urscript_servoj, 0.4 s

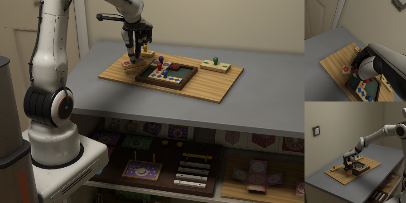R joints -6 11 111 21 30 -51, 641 123 897, -1 -1 -100, 89 45 -1, 9, tips 21 52 177, 31 84 178, 6 81 175, -14 57 87, -30 56 78. Torso joints 420. Camera -822 -986 1753, 71 49 -50, 56 -83 -3
servoj([-0.0986, 0.1999, 1.9428, 0.3735, 0.5150, -0.8977])
rq_move(239)
set_thumb([0.021, 0.052, 0.177])
set_index([0.031, 0.084, 0.178])
set_middle([0.006, 0.081, 0.175])
set_ring([-0.014, 0.057, 0.087])
set_little([-0.030, 0.056, 0.078])
set_torso([0.420])

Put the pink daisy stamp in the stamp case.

servoj([0.0164, 0.2817, 1.8344, 0.5182, 0.7896, -1.4695])
rq_move(255)
set_thumb([0.023, 0.065, 0.173])
set_index([0.031, 0.074, 0.174])
set_middle([0.007, 0.076, 0.173])
set_ring([-0.014, 0.057, 0.088])
set_little([-0.029, 0.056, 0.079])
